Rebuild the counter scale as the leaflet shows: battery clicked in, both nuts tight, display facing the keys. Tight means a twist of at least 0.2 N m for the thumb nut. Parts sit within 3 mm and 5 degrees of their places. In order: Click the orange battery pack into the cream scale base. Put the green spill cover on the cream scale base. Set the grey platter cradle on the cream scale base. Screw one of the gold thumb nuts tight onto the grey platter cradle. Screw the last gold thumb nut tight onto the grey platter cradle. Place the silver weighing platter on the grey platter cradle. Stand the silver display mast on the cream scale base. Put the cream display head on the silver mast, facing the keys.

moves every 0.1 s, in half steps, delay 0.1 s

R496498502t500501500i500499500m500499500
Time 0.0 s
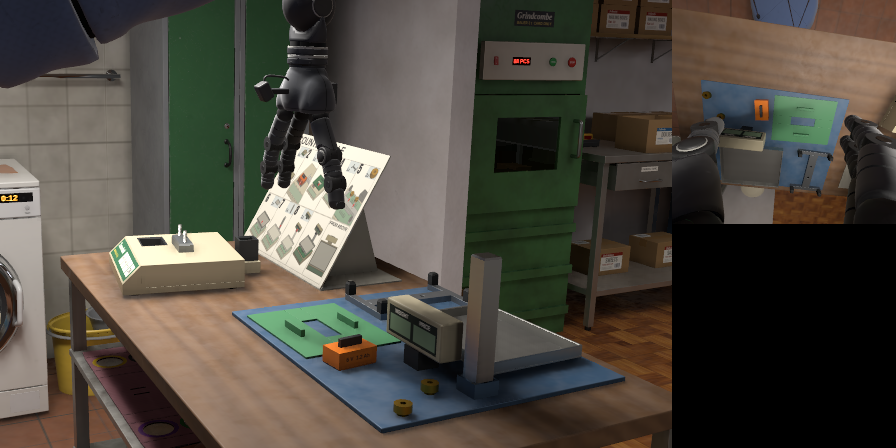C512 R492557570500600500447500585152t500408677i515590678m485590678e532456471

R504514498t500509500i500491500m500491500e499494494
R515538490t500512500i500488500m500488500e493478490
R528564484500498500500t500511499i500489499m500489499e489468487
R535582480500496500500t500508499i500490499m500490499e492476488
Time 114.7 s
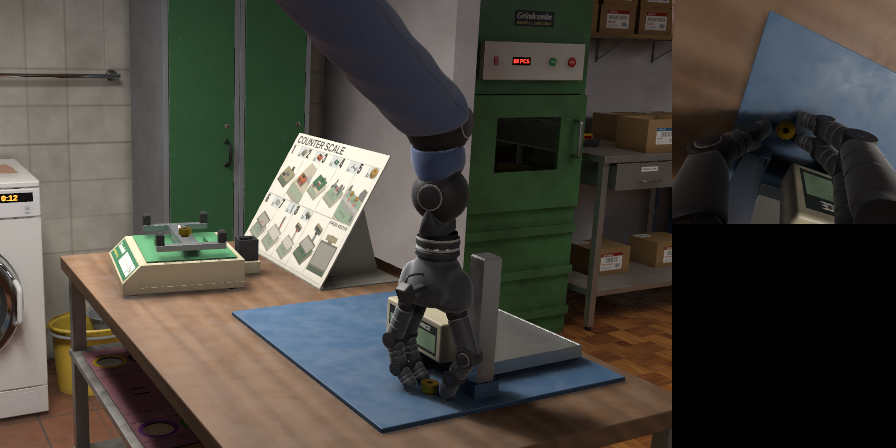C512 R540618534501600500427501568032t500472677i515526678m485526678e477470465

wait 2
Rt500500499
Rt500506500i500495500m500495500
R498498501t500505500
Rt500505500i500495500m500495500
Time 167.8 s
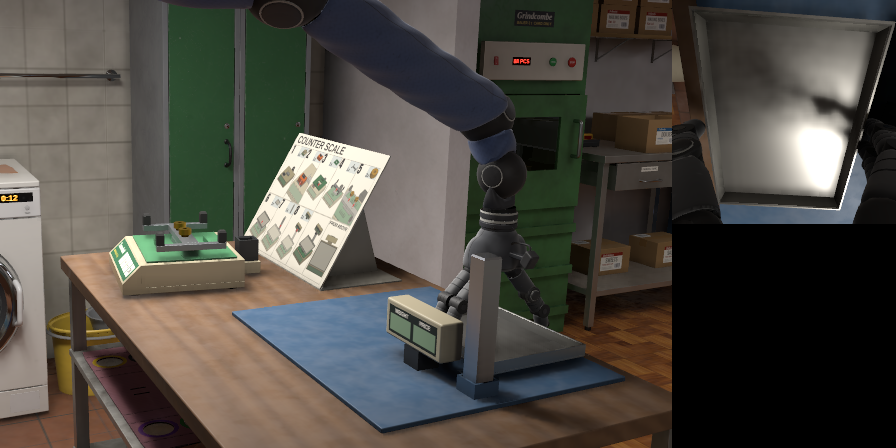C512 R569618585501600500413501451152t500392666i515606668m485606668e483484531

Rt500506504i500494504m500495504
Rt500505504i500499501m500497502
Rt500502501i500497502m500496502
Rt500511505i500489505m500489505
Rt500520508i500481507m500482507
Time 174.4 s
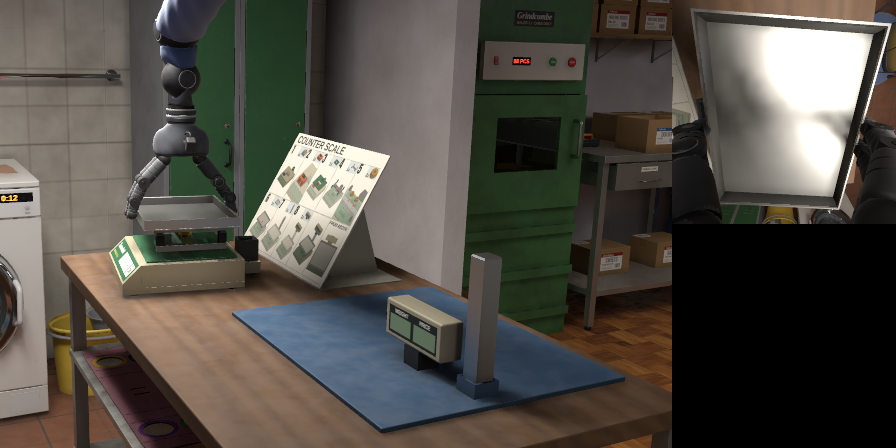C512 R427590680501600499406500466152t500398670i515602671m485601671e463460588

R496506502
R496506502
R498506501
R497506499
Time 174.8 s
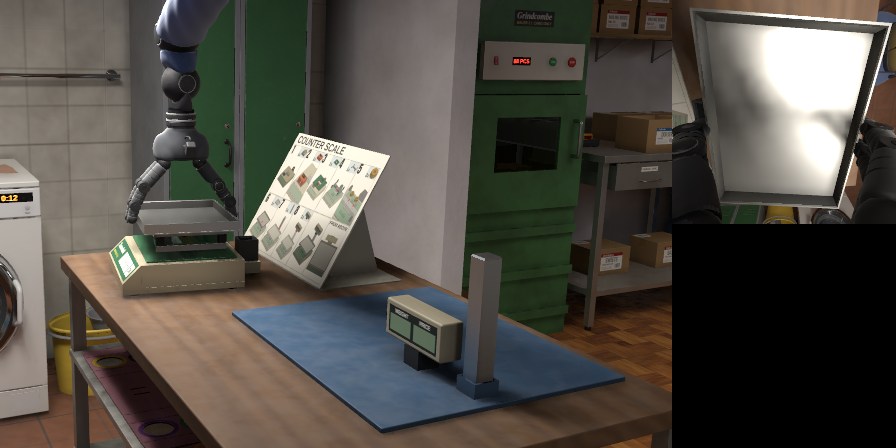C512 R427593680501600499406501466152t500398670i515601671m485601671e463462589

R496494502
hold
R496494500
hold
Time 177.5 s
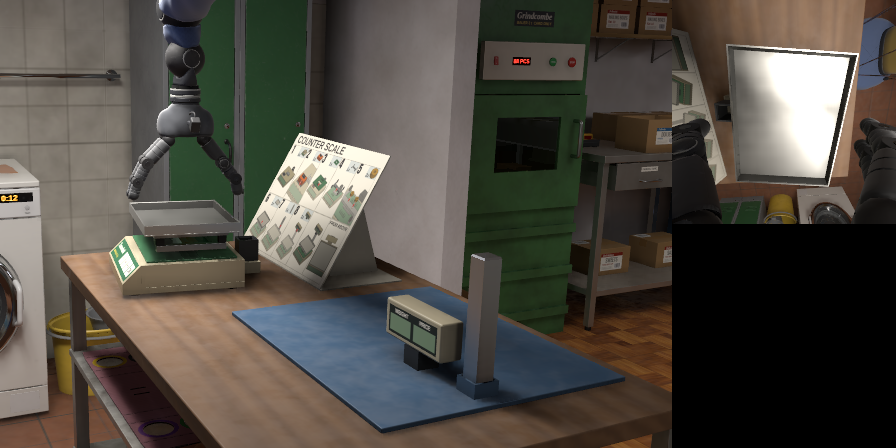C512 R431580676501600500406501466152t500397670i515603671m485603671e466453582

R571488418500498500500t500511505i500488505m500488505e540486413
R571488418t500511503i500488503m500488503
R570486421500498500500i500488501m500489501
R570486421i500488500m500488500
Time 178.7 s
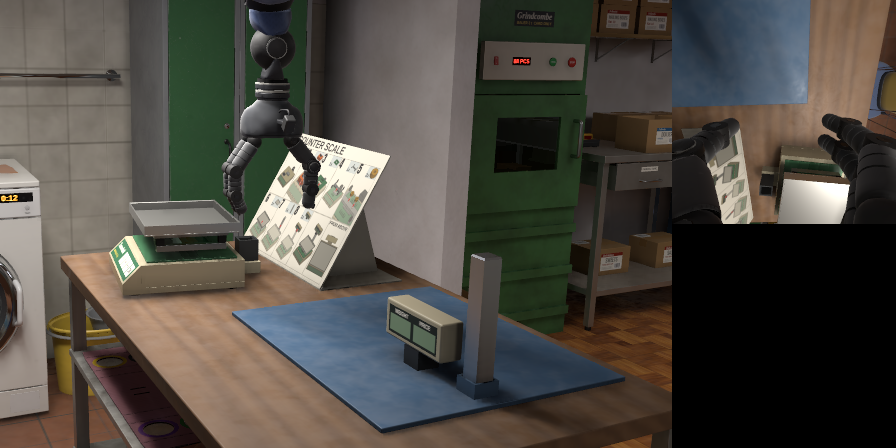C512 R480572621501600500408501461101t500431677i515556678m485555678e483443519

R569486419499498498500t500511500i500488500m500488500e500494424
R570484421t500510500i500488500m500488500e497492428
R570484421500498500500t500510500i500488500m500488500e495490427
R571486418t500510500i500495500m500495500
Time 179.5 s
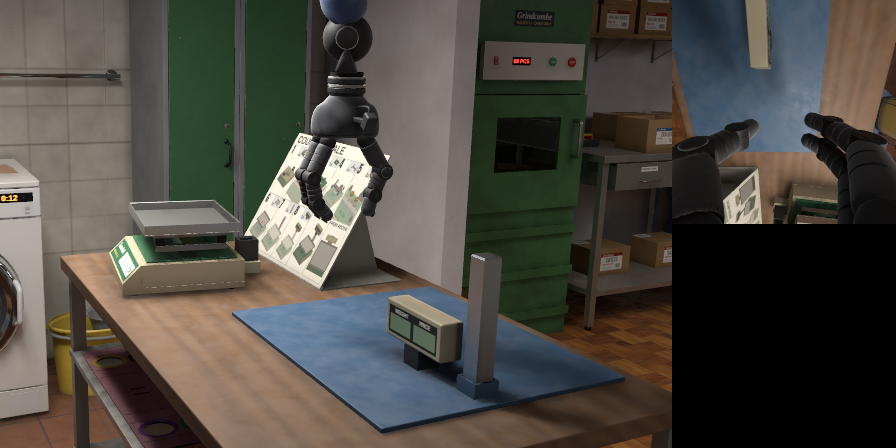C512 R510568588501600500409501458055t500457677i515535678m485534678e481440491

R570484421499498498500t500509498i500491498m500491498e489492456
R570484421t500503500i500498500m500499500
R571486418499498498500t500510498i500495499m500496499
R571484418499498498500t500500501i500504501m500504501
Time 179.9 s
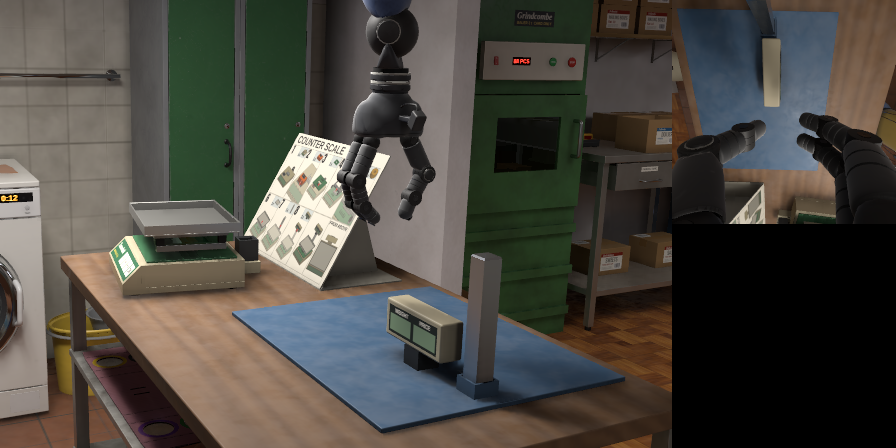C512 R527565568501600500410501456041t500466676i515529677m485529677e478439477

R571484418m500504501e493502472
R570486421499498498500e495500480
R568488421e496506484
R566492422499498498500t500499500e497506490
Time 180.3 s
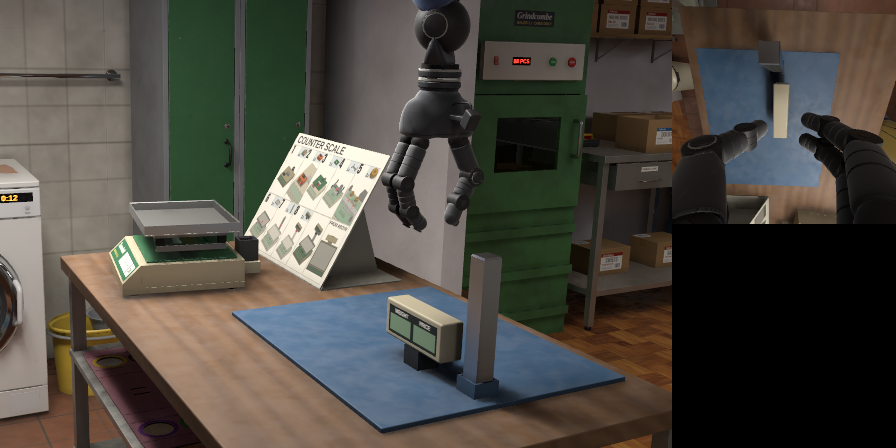C512 R541562553501600501411501455043t500466676i515532678m485532678e476439471

R557498431e501510497
R548502447
R528506466
R512506483e506524504
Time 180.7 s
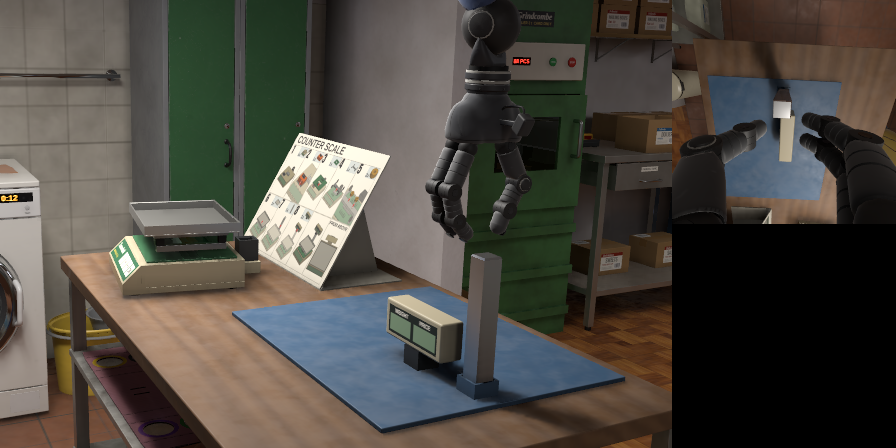C512 R555563537501600501411501454044t500466677i515532678m485533678e475440468

R502504495e505526502
R497504499e506526504
Re505516506
R497496499
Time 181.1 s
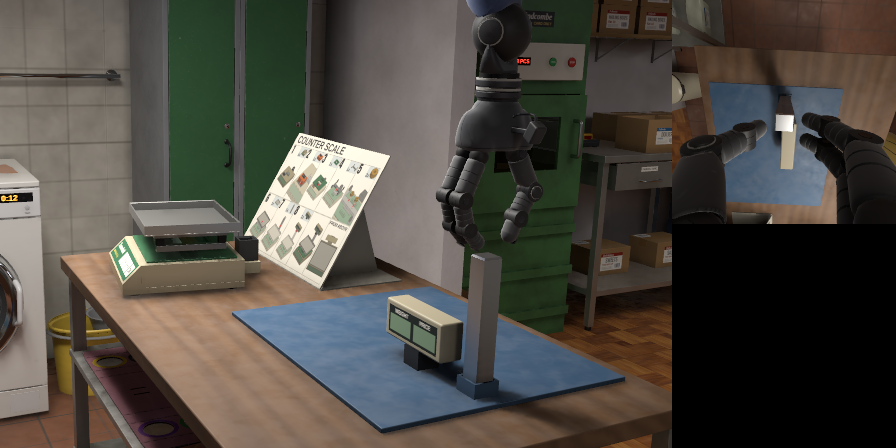C512 R557564536501600500411501454044t500466677i515532678m485533678e476443467

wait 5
R496496502
hold
hold
hold
R493516504498498501500
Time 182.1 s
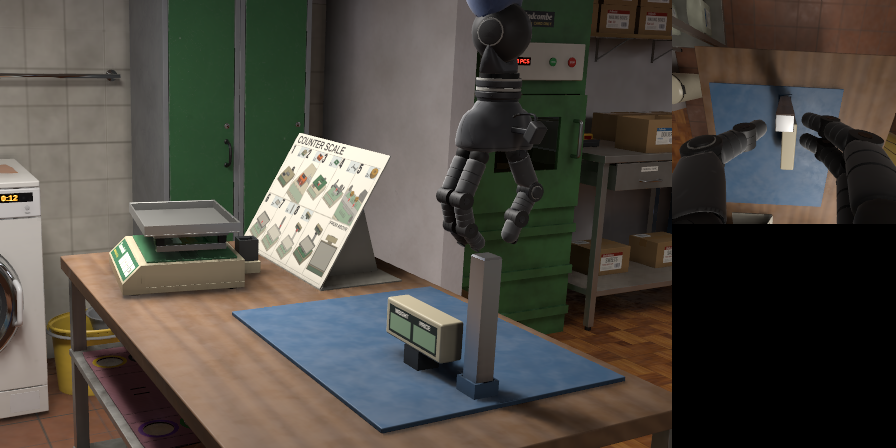C512 R557564536502600500411502454044t500466677i515532678m485533678e476444467

R491536504498496501500
R493548504
R496544502500498500500
R496534502
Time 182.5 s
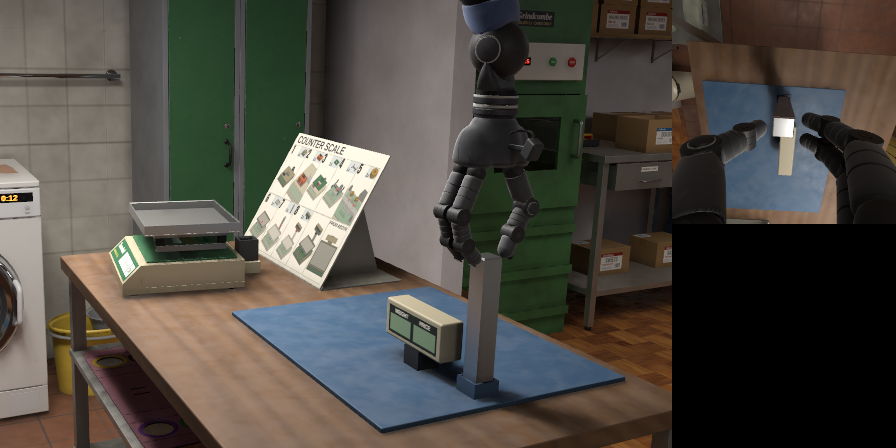C512 R556573536501600499412500453044t500466677i515532678m485533678e477448470

R496520502
R494510501
hold
R496498502
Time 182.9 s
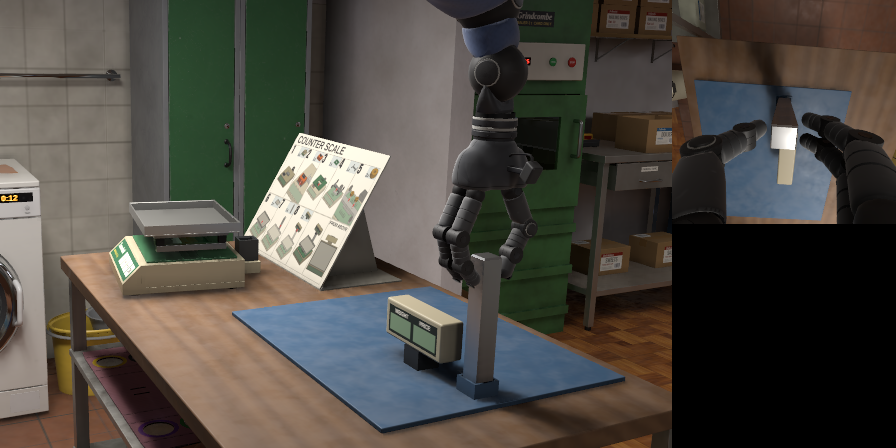C512 R556578536501600499412500452044t500466677i515532678m485533678e478450470

hold
hold
hold
Rt500505500i500495500m500495500
R496498500
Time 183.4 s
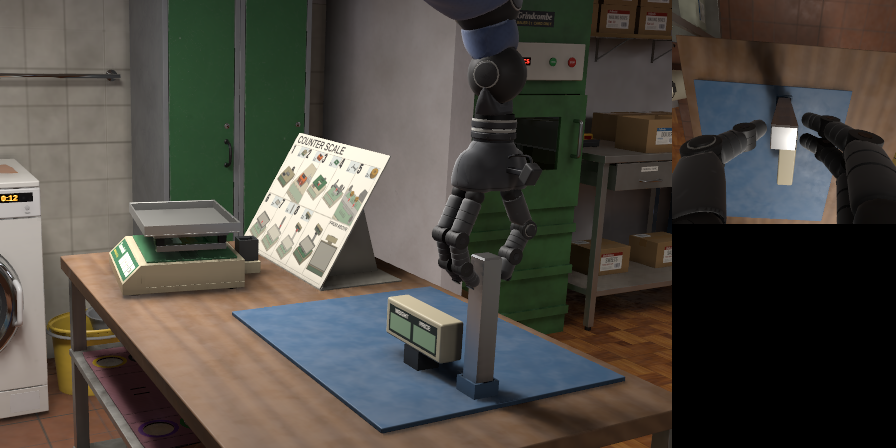C512 R556578537501600500412501452044t500466677i515532678m485533678e478450470

Rt500505500i500495500m500495500
R497496499t500505500i500495500m500495500
Rt500505500i500495500m500495500
Rt500505500i500495500m500495500
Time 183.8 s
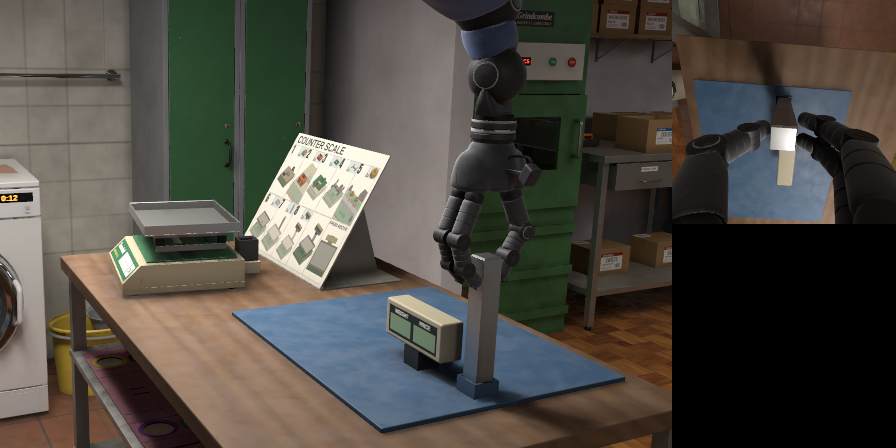C512 R556578536501600500412501452032t500472676i515527678m485527678e478450470

Rt500501500i500495500m500495500
Rt500504499i500497499m500497499
R496496502t500513495i500491496m500491496
Rt500522491i500485494m500485494
Rt500524490i500482494m500483494
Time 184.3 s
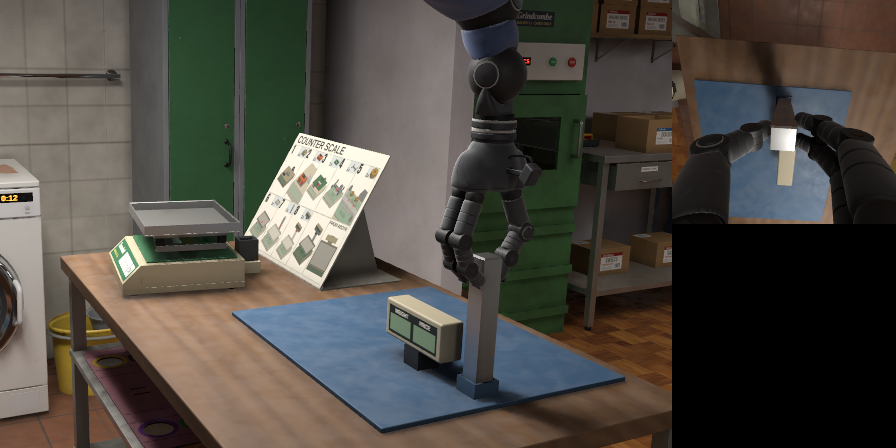C512 R556578536501600500412501452024t500475676i515523678m485523678e478450470

Ri500482494m500483494
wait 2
R496488500
R496478502
R496464502
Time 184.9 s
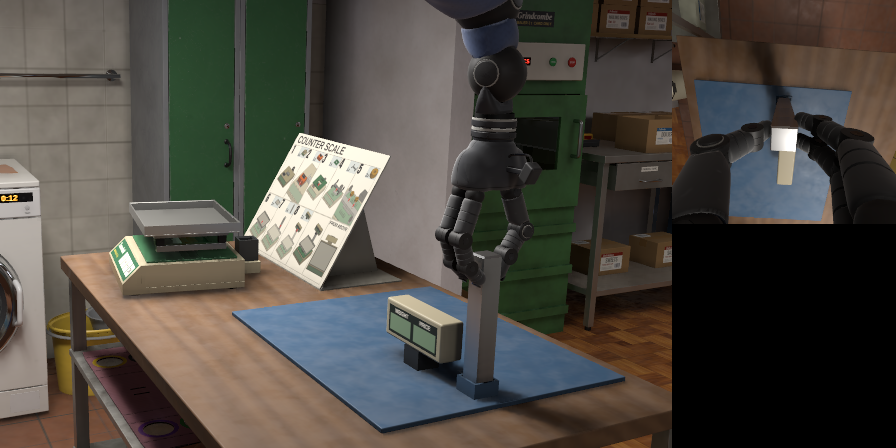C512 R556576537501600500412501452024t500476676i515522678m485523678e477449470

R496452500
R496440500
R496428502
R491414509e496466506
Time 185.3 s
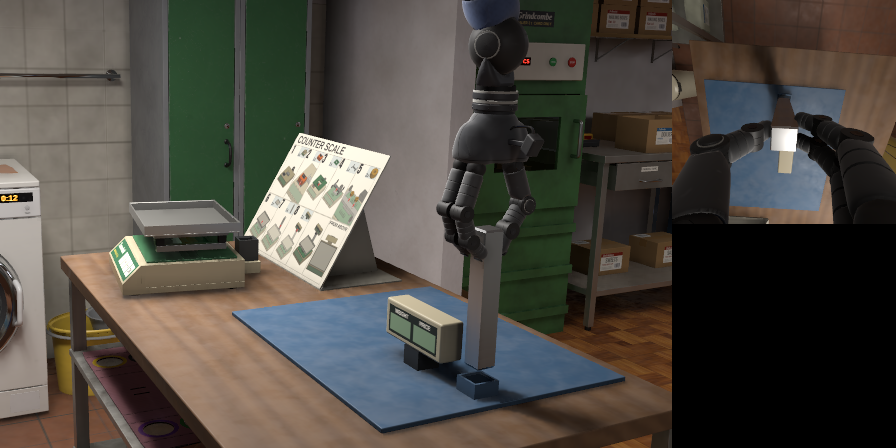C512 R556565537501600500412501452024t500476676i515522678m485523678e476445467

R482404522501502502500e496458511
R468414547e499462521
R454436570498504501500
R444468586
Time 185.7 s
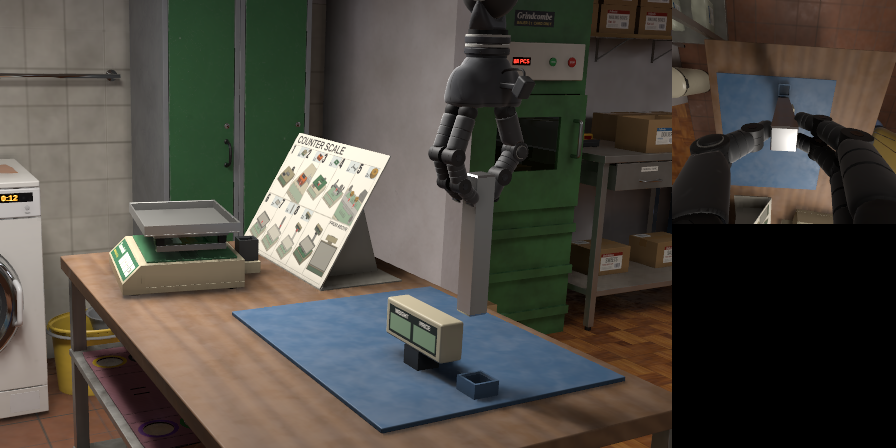C512 R550548545501600500411501454024t500476676i515522678m485523678e475436469

R441488592
R440500590501502502500
R439500593501504502500e514500551
R438502591e514498555
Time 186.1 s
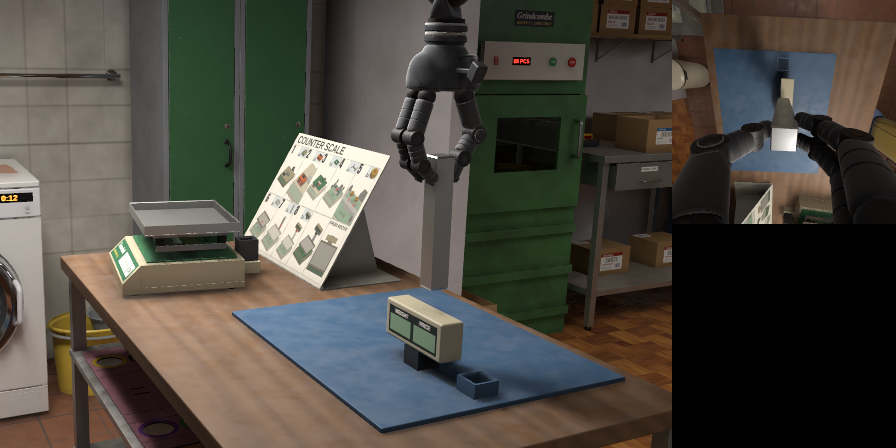C512 R538548565501600499410500456024t500476676i515522678m485523678e477435478

R437500594500502500500e513498558
R438500591
R439500593501502502500
R441502592
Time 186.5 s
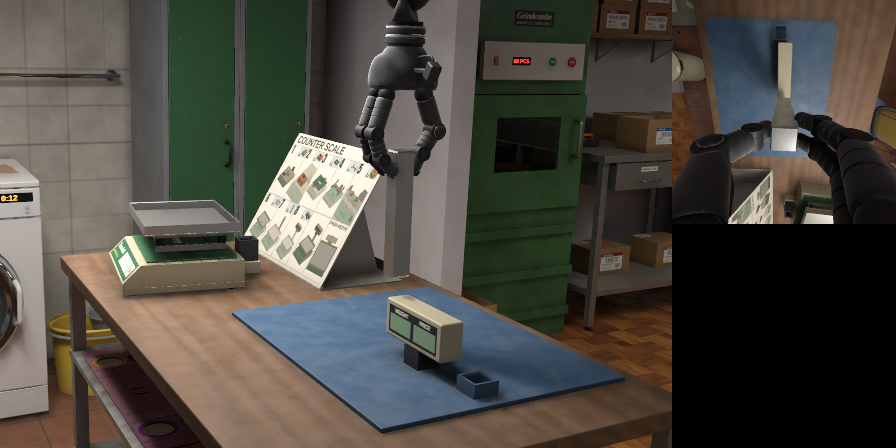C512 R526548585501600499410500457024t500476676i515522678m485523678e480434490

R440502590501502502500e510506564
R438500591502504499500e504486572
R439498593e500474580
R439498593500502500500e500484580
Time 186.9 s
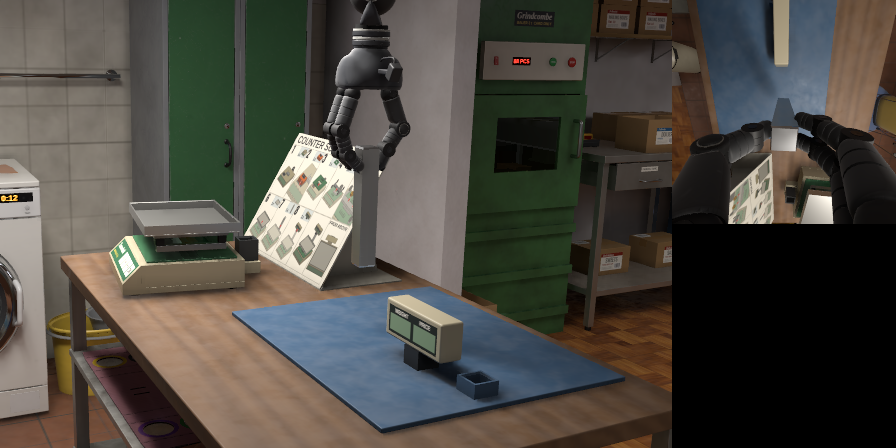C512 R513550604501600499409501459024t500476676i515522678m485523678e481431505

R438502591501502502500e502502580
R440502590501502502500e502510575
R440502590e499510579
R439500593502502499500e497512580
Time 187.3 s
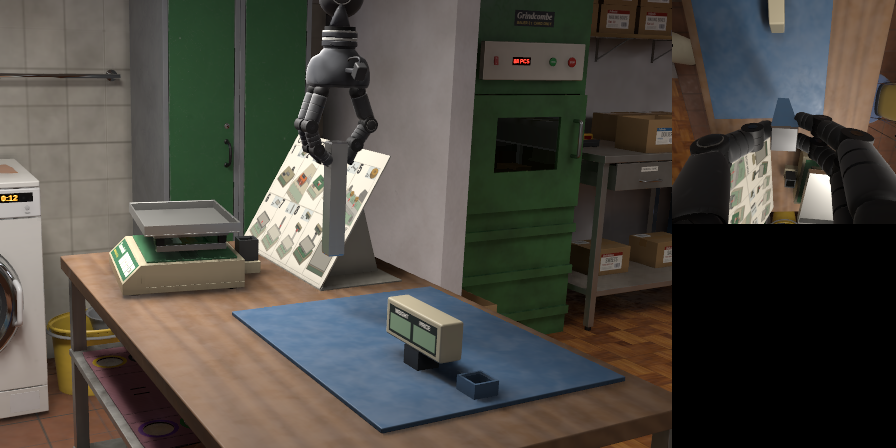C512 R502551621500600499408500460024t500476676i515522678m485523678e480431518

R439500593502504499500e494512581
R438502591e491512585
R438502591500502500500e488512584
R440500590500502500500e485512586
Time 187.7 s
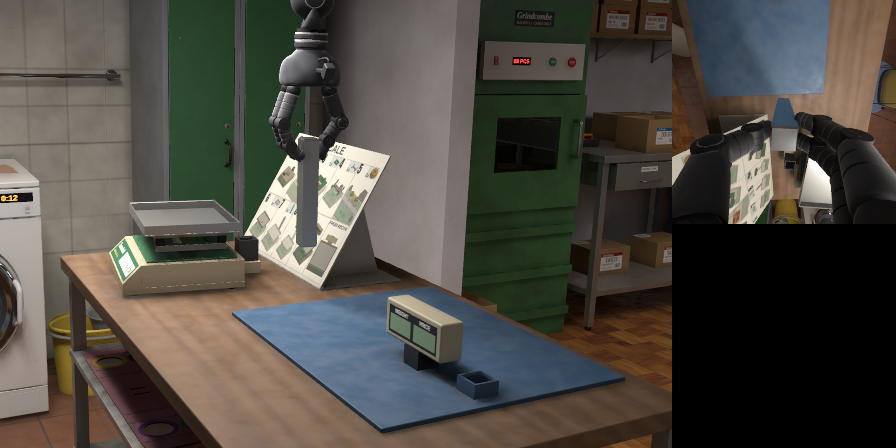C512 R488552643500600499407500462024t500476676i515522678m485523678e478432541

R440500590501502502500e482514585
R439500593501502502500
R439500593502504499500
R438502591
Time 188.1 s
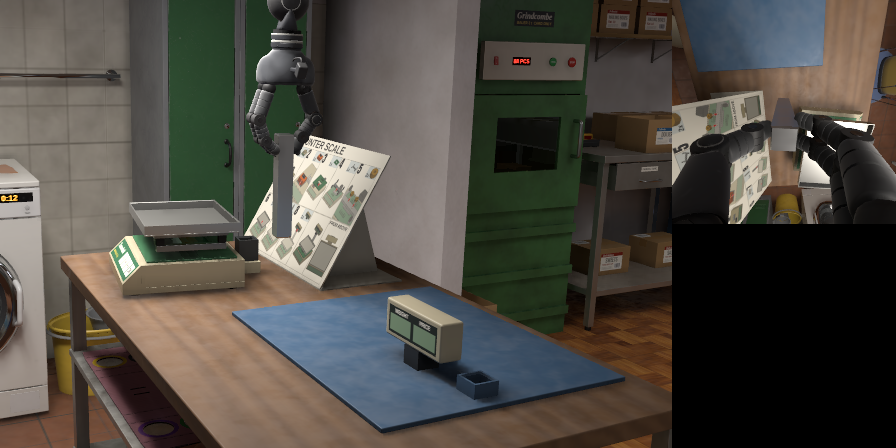C512 R476553663499600499407499464024t500476676i515522678m485523678e473434559

R438502591502502499500e461498593
R440502590500502500500e451484596
R443502587e453498590
R450506574502502499500e463514574
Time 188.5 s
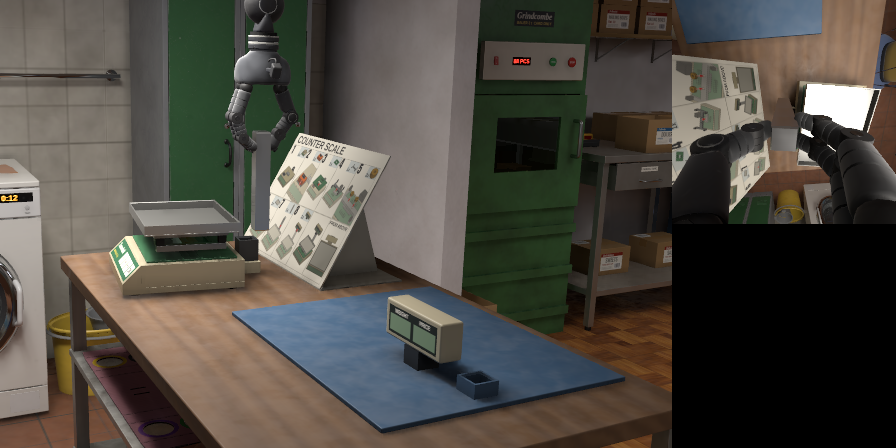C512 R464554682499600499406499465024t500476676i515522678m485523678e464433579

R460512558e472520556
R475512535
R486510516
R494506505
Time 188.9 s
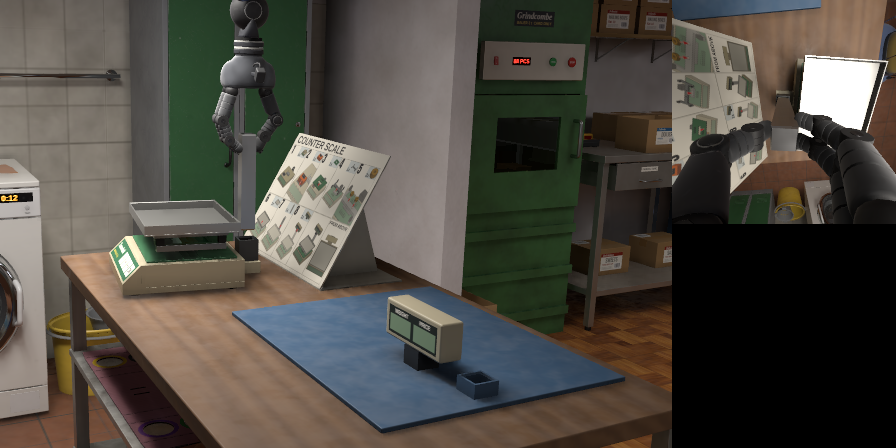C512 R458557691500600499406499466024t500476676i515522678m485523678e460436587

R495502503
R496500502
hold
hold
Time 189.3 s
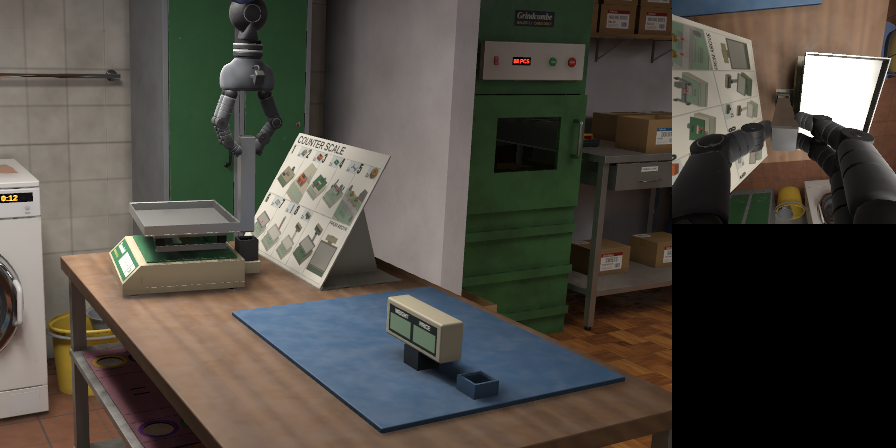C512 R458558691500600500406500466024t500476676i515522678m485523678e460436587

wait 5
R497498499
hold
hold
R496496500
hold
R498500501498502501500
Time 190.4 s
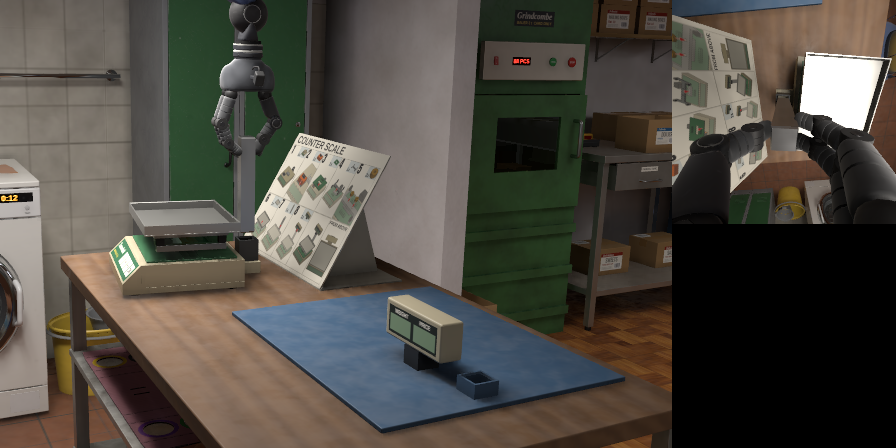C512 R458558691500600500406500466024t500476676i515522678m485523678e460436587

R501506502497502499500
R499508503497502499500
R498508501
R497508499
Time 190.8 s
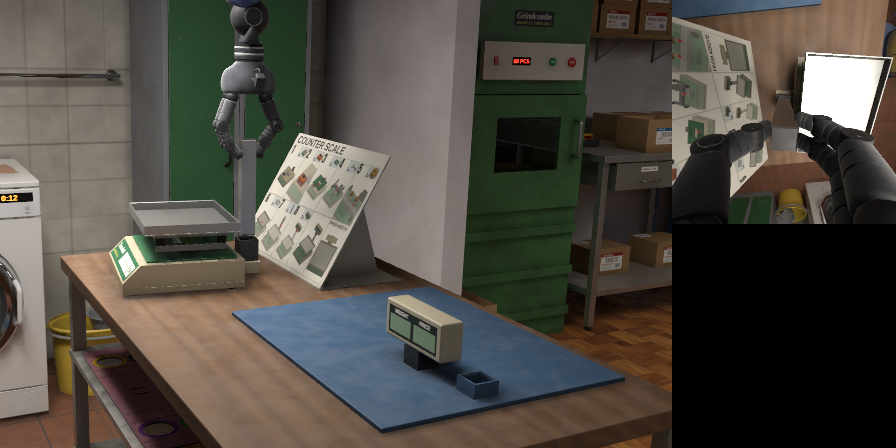C512 R459560692499600498405499467024t500476676i515522678m485523678e459437589

R497508499
R496508500
R496510500
R496510500
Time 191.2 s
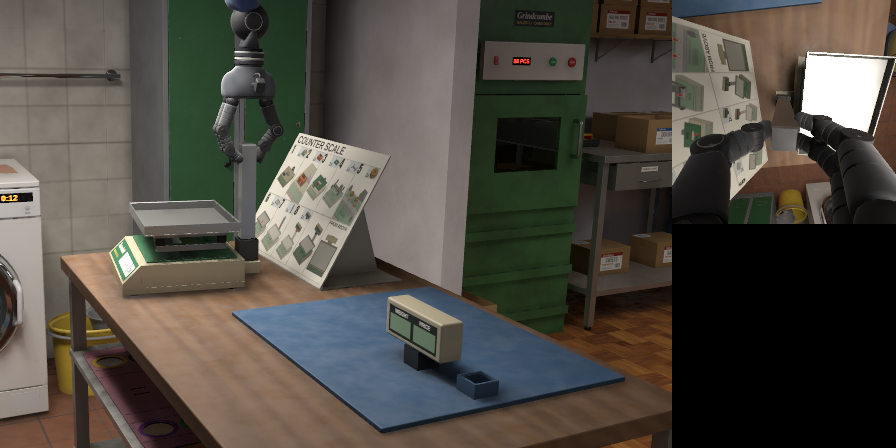C512 R459562691500600498405499467024t500476676i515522678m485523678e460439589

R496508502
R498508501
R497508499
R496508500
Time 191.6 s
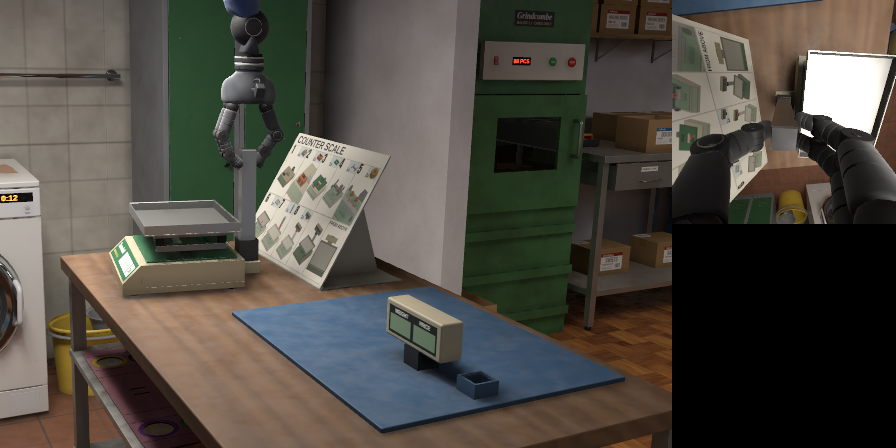C512 R459565691500600498405499467024t500476676i515522678m485523678e460441589

R496508500
R496508500
R496508502
R496508502
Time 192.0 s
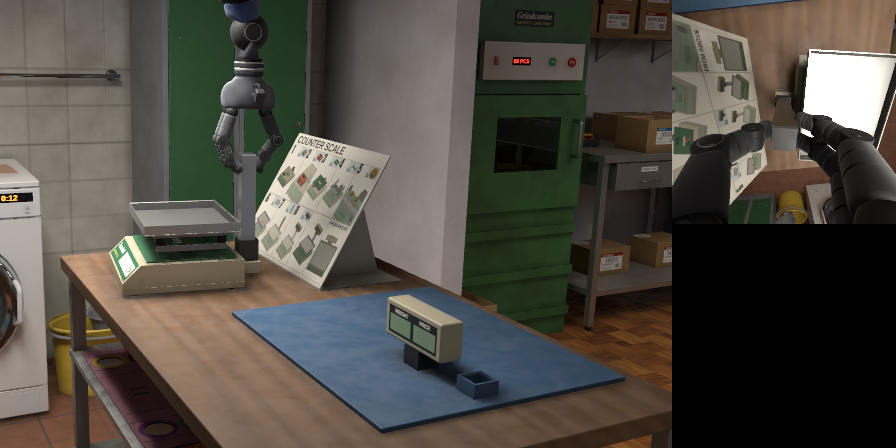C512 R459567691500600498405499467024t500476676i515522678m485523678e460443590

R496508500
R497508499
R497510499
R496510500
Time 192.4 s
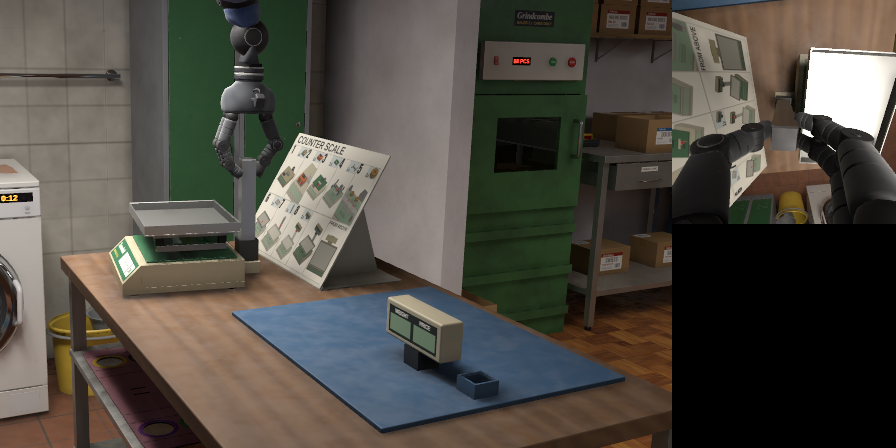C512 R459569691500600498405499467024t500476676i515522678m485523678e460444590

R496508500
R496506502
R498508501
R497508499
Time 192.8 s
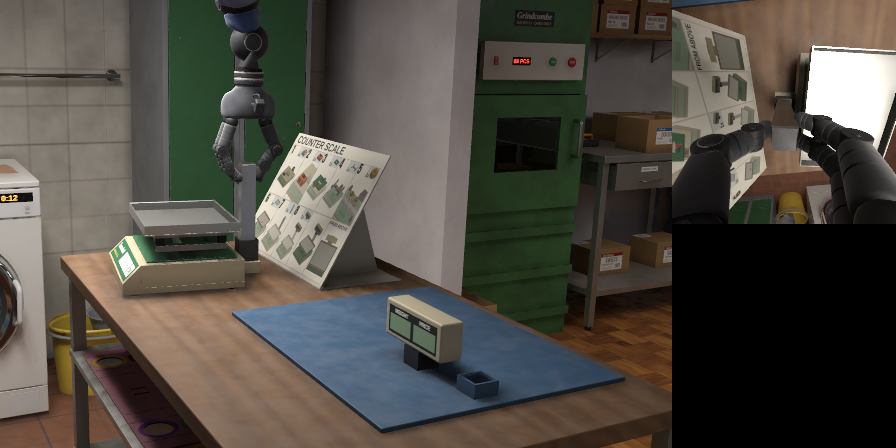C512 R459572691500600498405499467024t500476676i515522678m485523678e460446590

R497508499
hold
R497496499
hold
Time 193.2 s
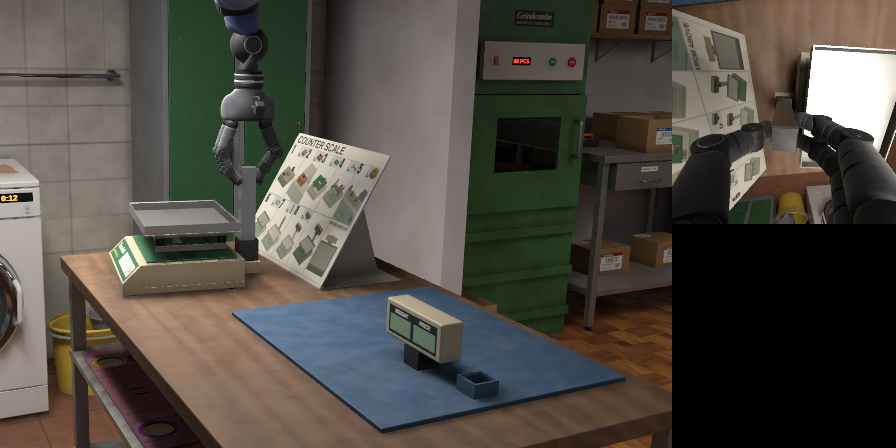C512 R459573691500600498405499467024t500476676i515523678m485523678e460446590

Rt500522491i500481493
hold
R496498500
hold
Rt500519493i500484494m500485495
Rt500508497i500493498m500494498
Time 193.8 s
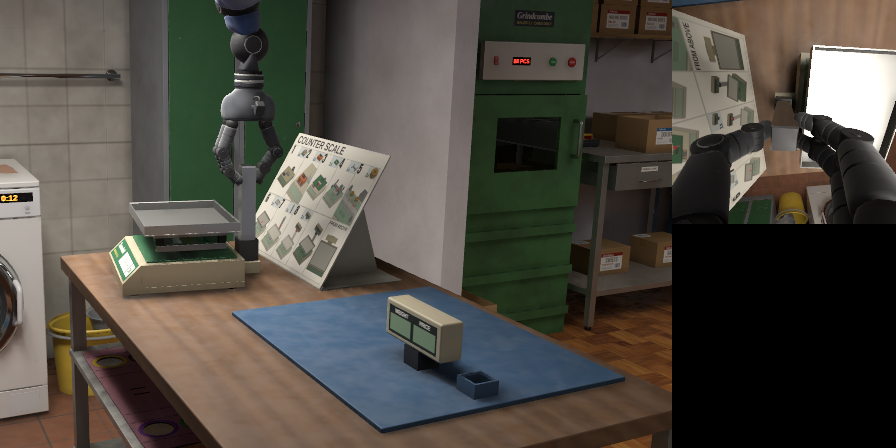C512 R459573691500600498405499467024t500476676i515523678m485523678e460446590

R496500500t500499500i500501500m500501500
Rt500498500i500502500m500502500
R496498500t500498500i500503500m500503500
R498492501t500497500i500504500m500504500
R498486501t500489500i500511500m500510500
R498474501i500511500m500510500
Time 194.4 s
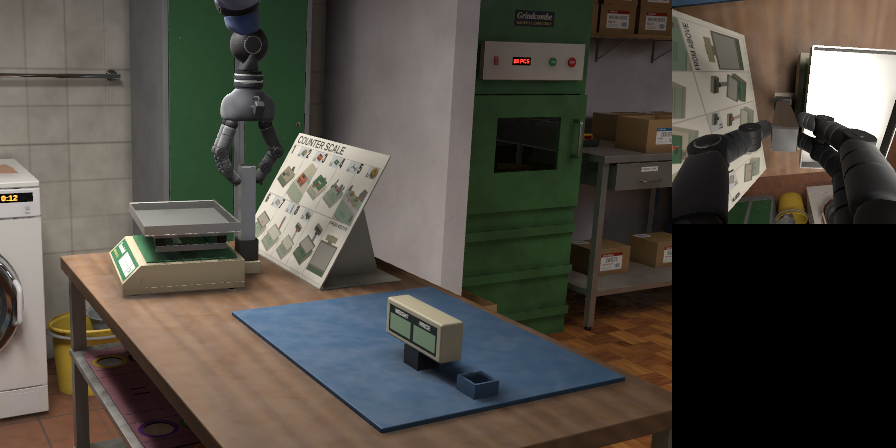C512 R459572691500600498405499467033t500472676i515527678m485527678e460446590

R496462500t500492500m500508500
R496452500
R497450499
R508454485
